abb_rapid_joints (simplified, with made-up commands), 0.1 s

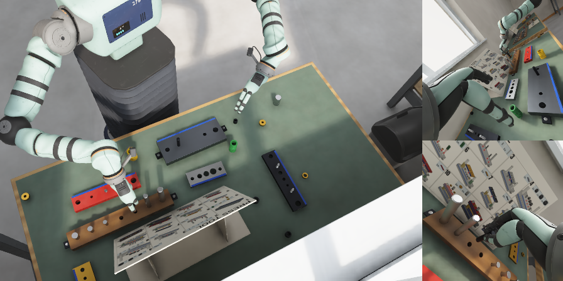R joints 34 66 -31 105 68 -86 79, 517 -362 132, 0 0 -100, 97 -26 0, 2, tips 13 32 104, 21 44 105, 5 50 106. L joints 60 58 -53 90 135 -56 -28, 515 122 208, -1 -37 -93, -34 88 -34, 81, tips 13 10 103, 18 -89 104, 3 -90 105. Torso joints 325. Base. Camera 896 -439 1229, -30 33 -89, 68 73 4
T_ROB_R: MoveAbsJ [34.4,66.3,-31.1,105.0,67.9,-85.7,79.5], v10, fine, tool0;
T_ROB_R: g_MoveTo 1.6;
T_ROB_R: Set_thumb [13.2,32.5,104.3];
T_ROB_R: Set_index [20.5,43.7,104.9];
T_ROB_R: Set_middle [5.0,49.8,105.6];
T_ROB_L: MoveAbsJ [59.9,58.3,-52.6,90.2,135.1,-56.4,-27.8], v10, fine, tool0;
T_ROB_L: g_MoveTo 80.6;
T_ROB_L: Set_thumb [12.7,10.3,103.3];
T_ROB_L: Set_index [17.8,-89.0,104.3];
T_ROB_L: Set_middle [3.4,-89.5,105.2];
Set_torso [324.8];
Set_base [0.0,0.0,0.0];

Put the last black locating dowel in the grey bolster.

T_ROB_R: MoveAbsJ [40.4,68.5,-30.6,109.2,76.5,-93.8,83.1], v400, fine, tool0;
T_ROB_R: g_MoveTo 0.0;
T_ROB_R: Set_thumb [13.9,43.8,99.9];
T_ROB_R: Set_index [19.2,40.0,103.5];
T_ROB_R: Set_middle [5.3,42.5,102.2];
T_ROB_L: MoveAbsJ [59.9,58.3,-52.6,90.1,135.2,-56.5,-27.8], v10, fine, tool0;
